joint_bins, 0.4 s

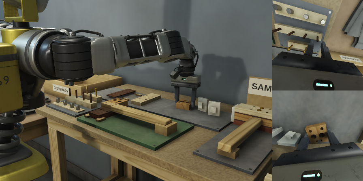R joints 93 13 -112 39 109 -79 12, 611 -175 887, 0 0 -100, -20 98 0, 57. L joints 110 69 -108 123 -84 87 -127, 358 275 954, 0 0 -100, 0 100 0, 24. Torso joints 387. Base. Camera -303 -725 1220, 72 65 -26, 67 -75 -1

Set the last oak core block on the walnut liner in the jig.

133 132 130 136 127 126 127 110 128 128 128 128 128 128 128 56 128 128 128 128
